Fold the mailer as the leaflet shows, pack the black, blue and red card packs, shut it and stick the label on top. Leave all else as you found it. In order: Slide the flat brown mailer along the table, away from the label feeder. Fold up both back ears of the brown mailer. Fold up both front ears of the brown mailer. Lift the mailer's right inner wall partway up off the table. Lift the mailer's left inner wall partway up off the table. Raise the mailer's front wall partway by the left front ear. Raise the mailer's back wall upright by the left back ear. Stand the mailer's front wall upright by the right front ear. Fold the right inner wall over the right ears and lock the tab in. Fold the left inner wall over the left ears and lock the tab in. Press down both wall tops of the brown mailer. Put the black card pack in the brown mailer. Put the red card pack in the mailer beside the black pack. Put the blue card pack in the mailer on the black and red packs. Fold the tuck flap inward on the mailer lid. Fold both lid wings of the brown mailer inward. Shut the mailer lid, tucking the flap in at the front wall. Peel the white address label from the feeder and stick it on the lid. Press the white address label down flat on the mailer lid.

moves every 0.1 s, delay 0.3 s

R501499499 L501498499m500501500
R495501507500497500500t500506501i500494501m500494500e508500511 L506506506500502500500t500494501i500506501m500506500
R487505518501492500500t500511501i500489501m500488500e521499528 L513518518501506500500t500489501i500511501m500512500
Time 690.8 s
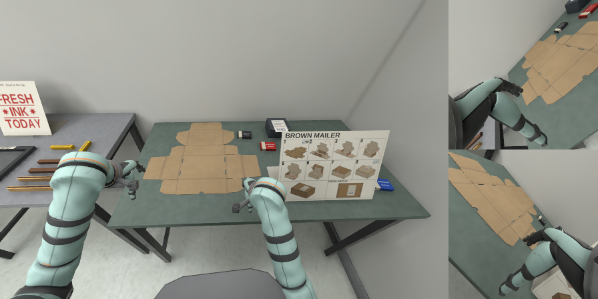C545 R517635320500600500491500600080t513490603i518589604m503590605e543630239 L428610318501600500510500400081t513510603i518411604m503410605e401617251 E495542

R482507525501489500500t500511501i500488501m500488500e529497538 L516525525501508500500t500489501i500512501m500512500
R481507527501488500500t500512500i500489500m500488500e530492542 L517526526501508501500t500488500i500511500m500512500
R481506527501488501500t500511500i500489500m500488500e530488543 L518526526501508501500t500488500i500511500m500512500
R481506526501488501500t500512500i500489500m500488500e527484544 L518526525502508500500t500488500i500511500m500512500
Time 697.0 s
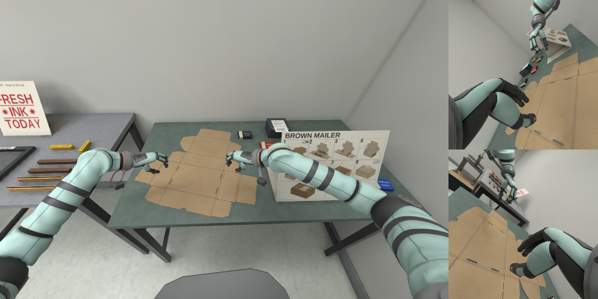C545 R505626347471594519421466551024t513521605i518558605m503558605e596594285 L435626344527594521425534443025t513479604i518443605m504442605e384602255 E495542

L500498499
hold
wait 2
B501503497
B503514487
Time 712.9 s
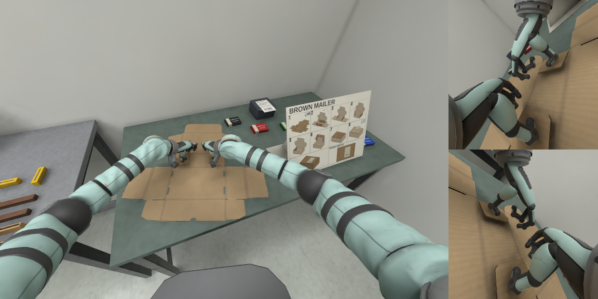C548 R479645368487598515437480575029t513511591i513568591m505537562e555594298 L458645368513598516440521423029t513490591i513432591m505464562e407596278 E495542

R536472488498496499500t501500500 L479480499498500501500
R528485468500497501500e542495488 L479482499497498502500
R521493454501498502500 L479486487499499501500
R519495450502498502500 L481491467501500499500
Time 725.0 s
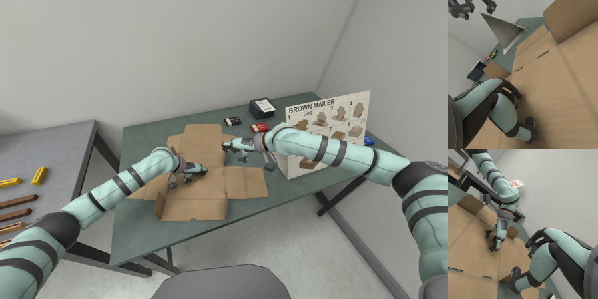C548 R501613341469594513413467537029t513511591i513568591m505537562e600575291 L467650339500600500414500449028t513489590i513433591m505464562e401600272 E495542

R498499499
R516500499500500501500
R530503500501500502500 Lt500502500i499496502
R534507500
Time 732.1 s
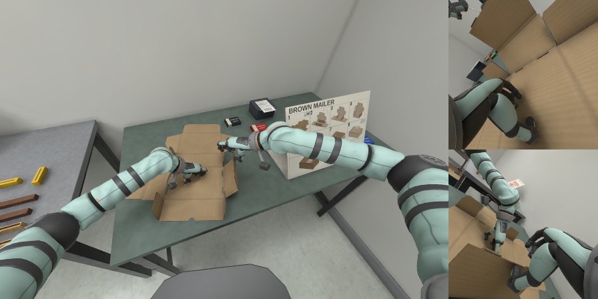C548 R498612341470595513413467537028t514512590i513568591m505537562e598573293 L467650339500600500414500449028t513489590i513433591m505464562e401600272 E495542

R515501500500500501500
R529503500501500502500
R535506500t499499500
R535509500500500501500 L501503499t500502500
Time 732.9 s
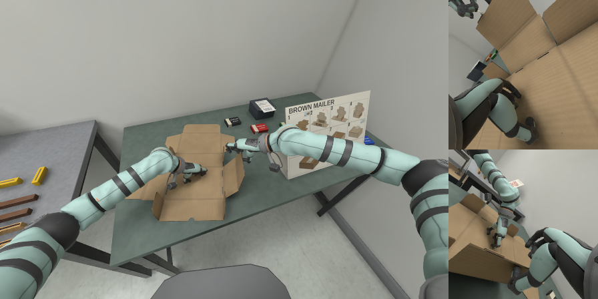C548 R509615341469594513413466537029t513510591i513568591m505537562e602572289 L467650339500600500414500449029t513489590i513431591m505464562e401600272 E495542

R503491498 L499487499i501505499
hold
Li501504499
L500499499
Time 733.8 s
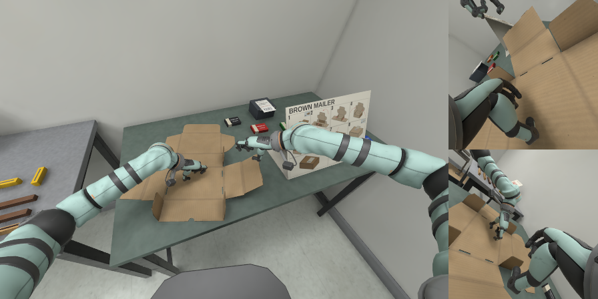C548 R515612340469594513414466537028t513511591i513568591m505537562e608569284 L467645339500600500414500449029t513489591i513433592m505464562e399597272 E495542

Rt500486504i504511502m499546525
Rt499492500m500535509
Rt499496499m500518500
hold
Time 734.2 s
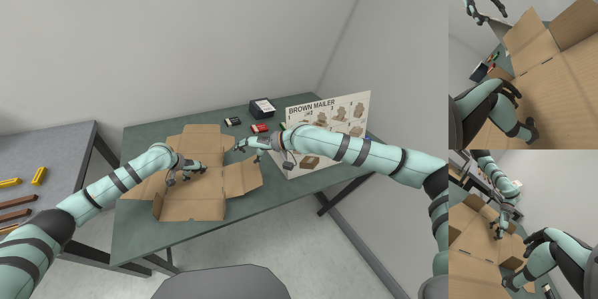C548 R515612340469594513414466537057t514498603i515585605m504552597e608569285 L467645339500600500414500449029t513489591i513433592m505464562e399598273 E495542

hold
hold
hold
hold
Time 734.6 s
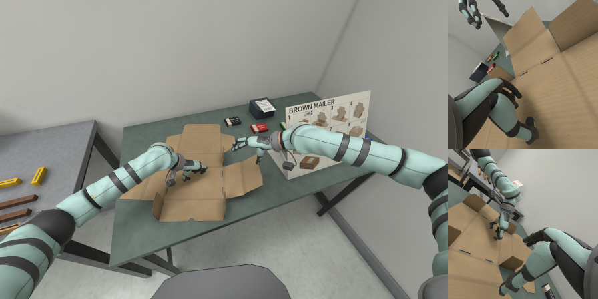C548 R515612340469594513414466537080t513489603i517588605m503589605e608569285 L467645339500600500414500449029t513489591i513433592m505464562e399598273 E495542

hold
R480498493500502495500t500508501i500497500m500496500 L479490498501501497500
R460498488500504490500t500514501i500491500m500491500 L458483498502502495500e473495483
R452500489500504489500t500516501i500489500m500488500 L448485498503503494500
R452505491499504490500t500513500i501492499m500488500 L447491498503503494500
R455511493500504491500t500513500i501491499m500488500 L448496498503503494500
R458515496500504493500t500514500i500488500m500488500 L449499498503503494500
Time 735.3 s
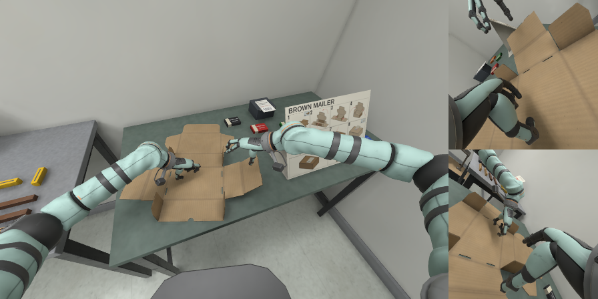C548 R507612338476596514412472539076t513496604i517584606m503586605e602568290 L458641338504600502413504450029t513489591i513433592m505464562e392596269 E495542

R460519497500503494500t500513500i500487500m500488500 L450500498503503495500
R461522497500503494500t500505500i500487500m500488500 L450501498502503495500
R464526498500502495500t500503500i500495500m500495500 L449501499502503495500
R468530498500501496500t500502500i500495500m500495500 L449500499503503495500
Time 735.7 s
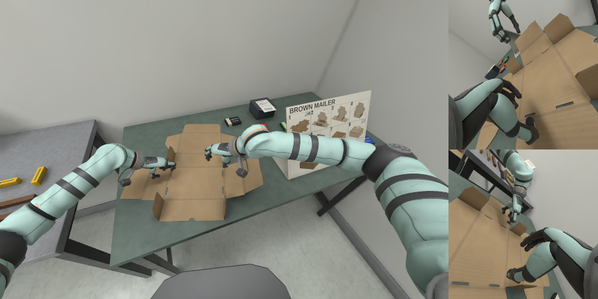C548 R488617336490599514412485545045t513512604i518570605m503571605e584573301 L435639338513599506412515455028t513489591i513433592m505464562e383594259 E495542

R474535498500501498500t500503500i500498500m500499500 L450500498503503495500
R481535498t501515497i500490498m500495499 L454500498503503495500
R491522499t500502500i500499500m500499500 L473499499
R499507499t501511497i500492498m500495499 L493498499
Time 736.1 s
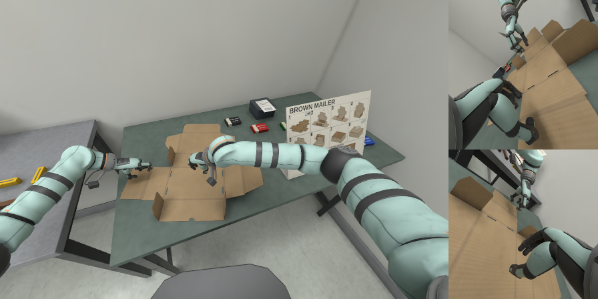C548 R472629335499599514412493547029t513519604i518560605m503561605e565580304 L412640338522597509412524460028t513489591i513433592m505464562e380593255 E495542

R502500499500500500500t500494501i500504501m500500501
L502498499500500500500
hold
hold
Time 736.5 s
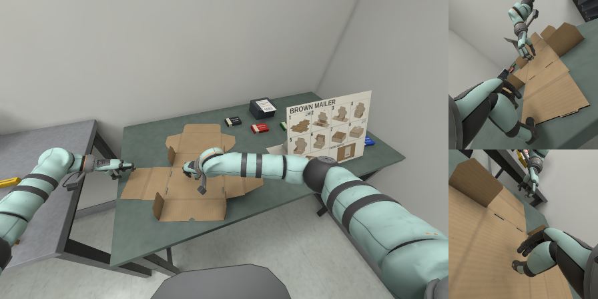C548 R466639335500599514412493548016t513527603i518554604m503558605e559586302 L399640338527596511412530463028t513489591i513433592m505464562e381592257 E495542

L502498499
hold
R502498499
R503498499
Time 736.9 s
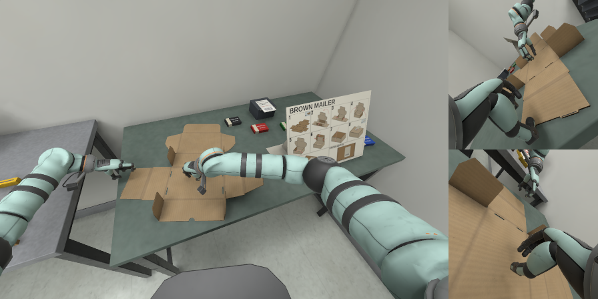C548 R466639335500599514412494548023t513522604i518557605m503558606e558586302 L399640338528595511412530463028t513489591i513433592m505464562e381592257 E495542

hold
hold
hold
R501506499 L501512499
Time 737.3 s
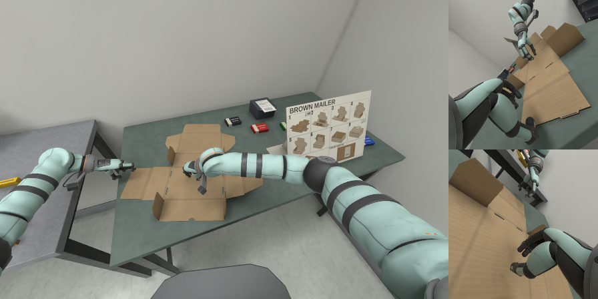C548 R466639335500599514412493548023t513522604i518558605m503558606e558586302 L399640338527595511412530463028t513489591i513433592m505464562e381592257 E495542

R501513499 L502523499
R501513499 L502519500
R501510499 L502510500
R501507498 L505503499
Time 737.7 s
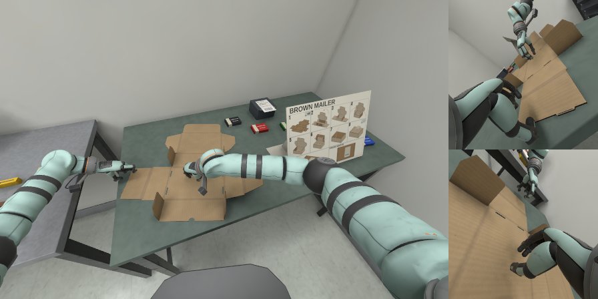C548 R466642335500599514412494548023t513522604i518558605m503558606e558587302 L399645338528595511412530463028t513489591i513433592m505464562e382593258 E495542

R501506499 L508500498
R501504500 L509500499
L507500500
Rt501499501 L505498501t501500500
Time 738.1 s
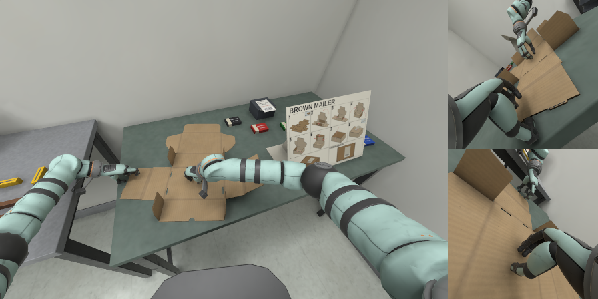C548 R466646335500599514412493548023t512522604i518558605m503558606e557590301 L400649338527596511412529463028t512489591i513433592m505464562e384595260 E495542

L504495500
Rt502499501 L504491500
L503490500t502498499
L499494500
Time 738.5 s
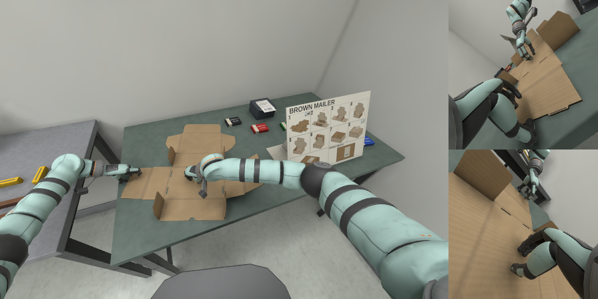C548 R466646335501599514412494548024t512521604i518558605m503558606e557590301 L402648338527596511412529463030t512490591i513433592m505464562e385596260 E495542

L496499500t503497499
L498505500t502498499
L501509499t500499500
L505505499t499501500
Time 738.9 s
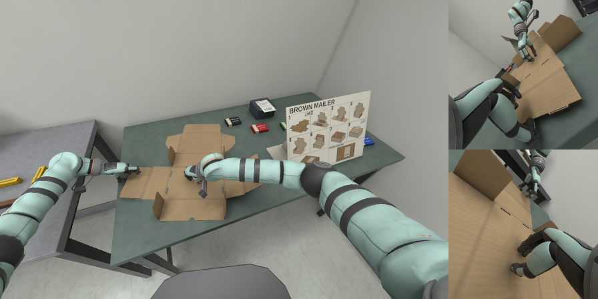C548 R466646335501599513412494548023t512521604i518558605m503558606e557590301 L402646338527596511412530463029t513489591i513433592m505464562e383595259 E495542

L509501500
L509497500t499501500
R502504500t503498500 L508493500
L507487500501500498500
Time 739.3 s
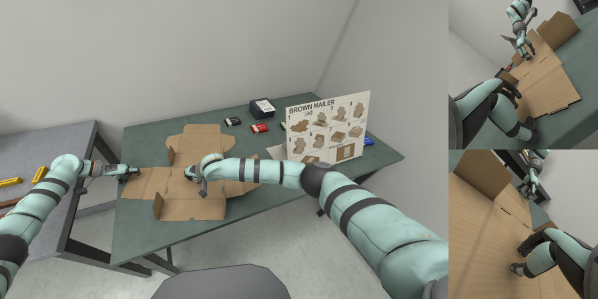C548 R466646336501599514412494548023t512521604i518558605m503558606e557590302 L402648339527596511412530463028t513489590i513433592m505464562e384596260 E495542

L508482500501500496500
Rt502498501 L508479499501500497500
L509477499501500498500
L513473500
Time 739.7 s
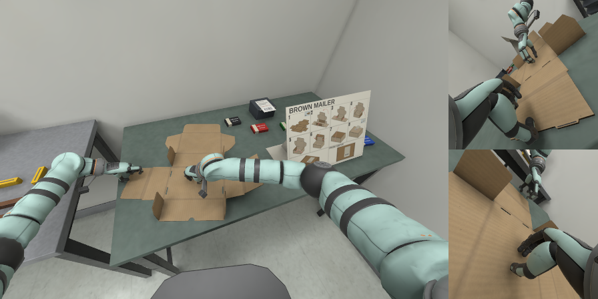C548 R466646335501599513412494548023t513521604i518558605m503558606e557590301 L404646338528595512412530463028t513489590i513433592m505464562e383596258 E495542

L517469500
L519468500
L521470500e493489500
L524472500e495489501
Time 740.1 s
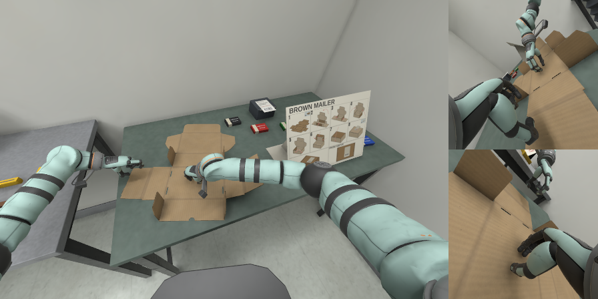C548 R466646335501599514412494548023t512521604i518558605m503558606e557590301 L410634338531594513413534463028t513489590i513433592m505464562e380594256 E495542

Rt502497501 L526473500
L530475500
L533479500
L534483501
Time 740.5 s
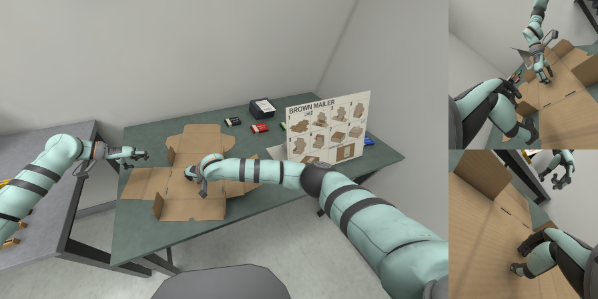C548 R466646335501599514412494548023t513521604i518558605m503558606e557590301 L420621339531594513413534463028t513489590i513433592m505464562e377589255 E495542

L534486501500500500500
L532491500500500501500
Rt503497501 L527494500500500501500
L516496500
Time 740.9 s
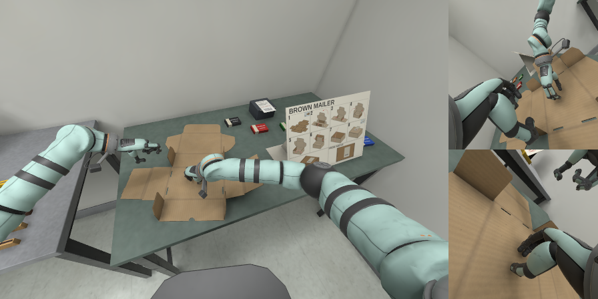C548 R466646335501599514412494548023t512521604i518558605m503558606e557590301 L432614339531594513413534463028t513489590i513433592m505464562e378587258 E495542

L503499499
L485501499
L470503499500500499500
Rt502496501 L466506499
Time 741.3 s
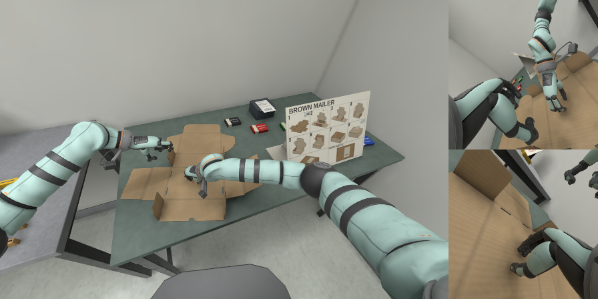C548 R466646335501599514412494548023t513521604i518558605m503558606e557590301 L443611339530595513413532463028t513489590i513433592m505464562e380587262 E495542

L467508499501500499500
L470505499
L475500499500500500500
L483493500
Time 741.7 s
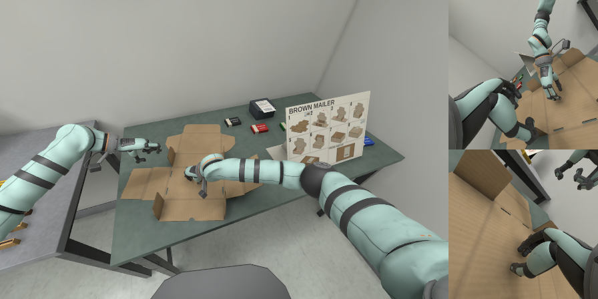C548 R466646335501599514412494548023t513521604i518558605m503558606e557590301 L431614339531594513413534463028t513489590i513433592m505464562e378587258 E495542

Rt503496501 L491488500
L497491500
hold
hold
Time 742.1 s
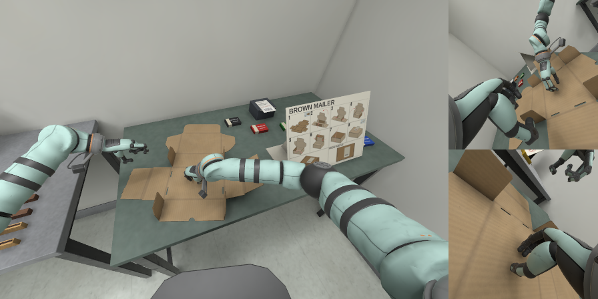C548 R466646335501599514412494548024t513521604i518558605m503558606e557590301 L421614339532594513414535463028t513489590i513433592m505464562e376586256 E495542

hold
hold
L502498500
hold
L502499500
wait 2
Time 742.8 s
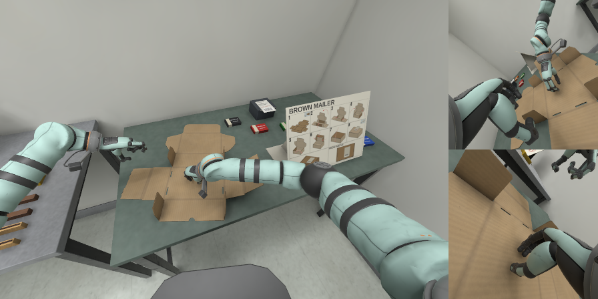C548 R466646335501599514412494548024t513521605i518558605m503558606e557590301 L420612339532594513414534463028t513489590i513433592m505464562e375585256 E495542

R502502499 L486509499499500501500
R502500499 L470519499499500502500
R501498499 L465523499499500502500
R501497499t502495501 L468524498499500503500
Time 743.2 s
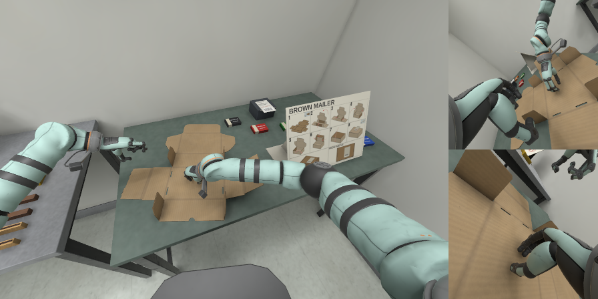C548 R466646335501599514412494548023t513521604i518558605m503558606e557590301 L419612339531594513413534463028t513489590i513433592m505464562e375585256 E495542

R502495499 L473528498
R502494499t500499500 L480532499500500502500
R501494499t498503499 L490537499
R501494499 L497537499
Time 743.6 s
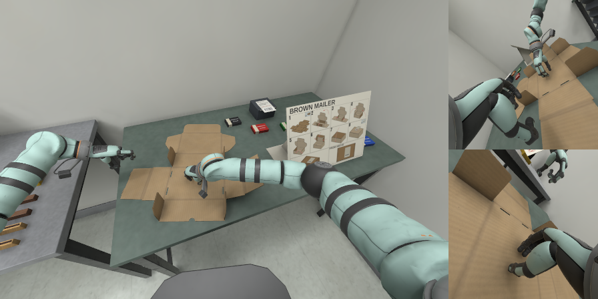C548 R467646335500599514412494548027t515518605i518558605m503558606e558590301 L405624338529595512412531463028t513489590i513433592m505464562e376586255 E495542

Rt498503499 L500522499
hold
hold
L501498499
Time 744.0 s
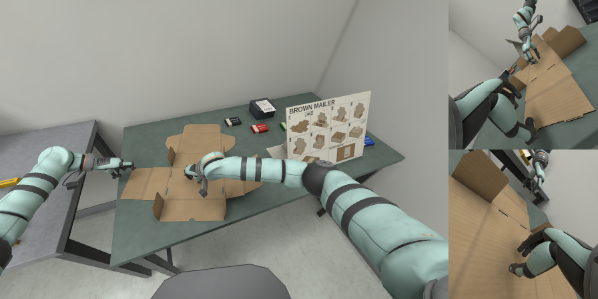C548 R467644335500599514412494548025t514519605i518558605m503558606e558589301 L400639338528595511412530463028t513489590i513433592m505464562e381592257 E495542

hold
L501501499
L501512499
L501522499
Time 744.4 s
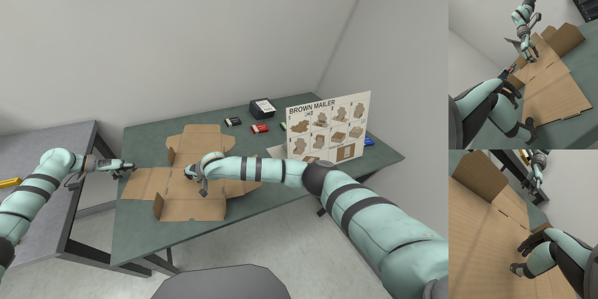C548 R467644335500599514412493548024t513521604i518558605m503558606e558589301 L400641338528595511412530463028t513489590i513433592m505464562e381593258 E495542

R501503499 L502518499
R501507499 L503509499
R501507499 L505503499500500501500
R501506499 L508500499
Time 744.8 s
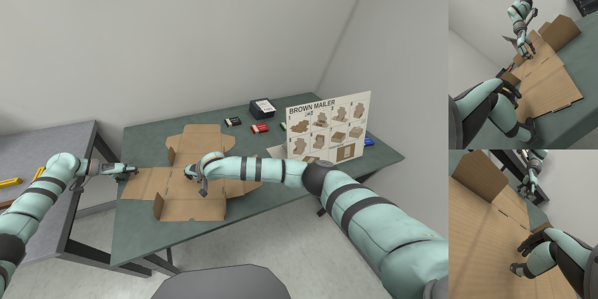C548 R467644335500599514412493548024t513521604i518558605m503558606e558589301 L400648338528595511412530463028t513489590i513433592m505464562e384595259 E495542

R501504499 L509500499t501500500
L507500500
L506497500
Rt502500501 L505494500t503499500
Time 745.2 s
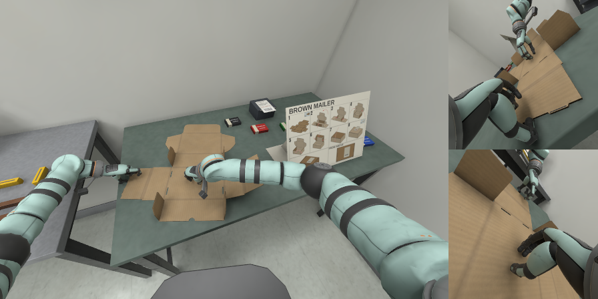C548 R466646335500599514412494548024t512521604i518558605m503558606e557590301 L402649339527596511412529463029t511489590i513433592m505464562e385596260 E495542

Rt503501501 L503492500
L503491500
Rt504502500 L500494500t504498499
R502504500 L497499499t504497499
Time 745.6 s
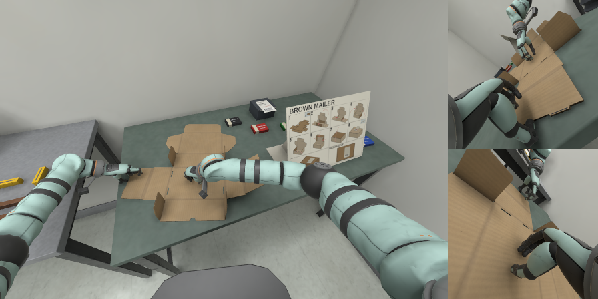C548 R466646335501599514412494548025t511520604i518558605m503558606e557590301 L403648339527596511412529463030t511491591i513433592m505464562e385596259 E495542

L498505499
L501509500
Rt503501501 L505506500t500499500
L509500500
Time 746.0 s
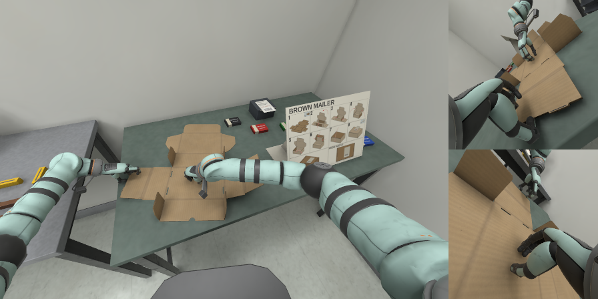C548 R466646335501599514412494548024t512521604i518558605m503558606e557590301 L401647339527596511412529463028t515489590i513433592m505464562e384595259 E495542

L510496500t500499500
Rt505503500 L510491500t500499499e495498497
L509485500501499498500t500498499
Rt506505499 L510481500502500496500
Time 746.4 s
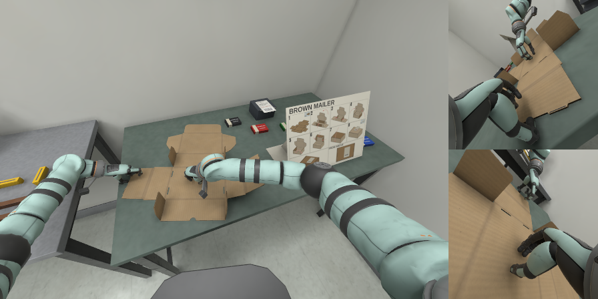C547 R467646336501599514412494548026t511519605i518558605m503558606e557590301 L403649339527596511412529463029t513489591i513433592m505464562e385596260 E495542

Rt507507499 L512479500501500496500
L514478500501500497500t503497498
Rt508508499 L517474500
Rt508509499 L520470500t503496499
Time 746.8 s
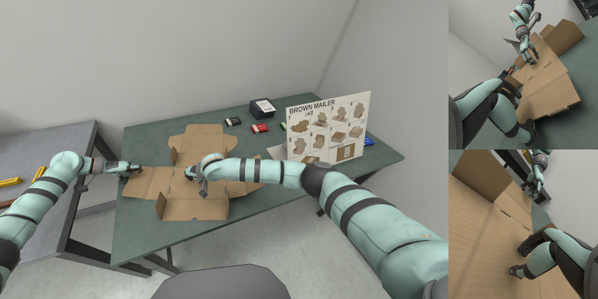C548 R467646335501599514412495548028t510517605i518558605m503558606e558590301 L405644338529595512412531463030t512490591i513433592m505464562e383595257 E495542

L522469500t503498499
Rt508509499 L522469500t500501500
L523471500
L525473500
